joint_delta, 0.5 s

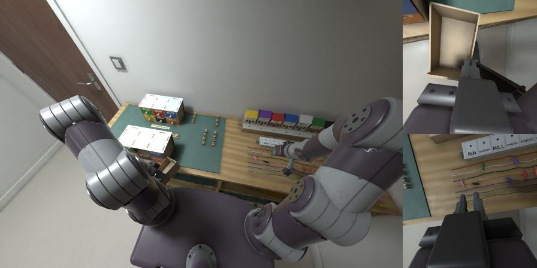R joints 24 16 13 131 -69 -11 47, 413 -301 216, 45 0 -89, 0 -100 0, 18. L joints 56 5 50 127 58 26 -132, 203 251 133, 16 -43 -89, -35 -87 36, 2. Torso joints 789. Base. Camera 13 16 826, 58 12 -81, 20 -98 0

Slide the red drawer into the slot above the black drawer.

R500499499501499501501500 L653402576407584438445498 B500500500
